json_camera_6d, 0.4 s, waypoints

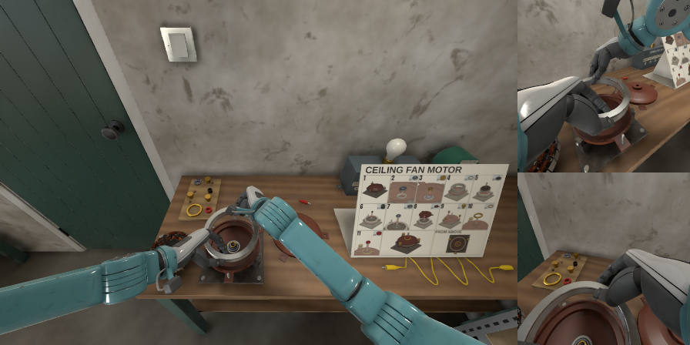R -65 112 611, -55 50 66, 18 -71 68, 8, tips 15 34 124, 20 56 125, 5 58 125. L -94 217 519, 61 58 53, -16 75 -64, 8, tips 13 -32 124, 18 -55 125, 2 -56 125. Base. Head 0 43. Camera 631, 0 -73 -68
{"right": {"position": [-0.065, 0.112, 0.611], "rotation": [-0.813, -0.499, -0.299, 0.182, -0.706, 0.685], "gripper": 0.008, "thumb": [0.015, 0.034, 0.124], "index": [0.020, 0.056, 0.125], "middle": [0.005, 0.058, 0.125]}, "left": {"position": [-0.094, 0.217, 0.519], "rotation": [0.773, -0.303, -0.558, -0.163, 0.755, -0.636], "gripper": 0.008, "thumb": [0.013, -0.032, 0.124], "index": [0.018, -0.055, 0.125], "middle": [0.002, -0.056, 0.125]}, "base": [0.000, 0.000, 0.000], "head": [-0.002, 0.750]}

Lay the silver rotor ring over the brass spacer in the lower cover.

{"right": {"position": [-0.062, 0.130, 0.623], "rotation": [-0.810, -0.539, -0.232, 0.193, -0.618, 0.762], "gripper": 0.000, "thumb": [0.022, 0.069, 0.105], "index": [0.020, 0.036, 0.117], "middle": [0.005, 0.052, 0.122]}, "left": {"position": [-0.096, 0.225, 0.520], "rotation": [0.777, -0.352, -0.522, -0.178, 0.672, -0.719], "gripper": 0.000, "thumb": [0.019, -0.063, 0.110], "index": [0.020, -0.035, 0.115], "middle": [0.005, -0.044, 0.119]}, "base": [0.000, 0.001, 0.000], "head": [-0.003, 0.748]}
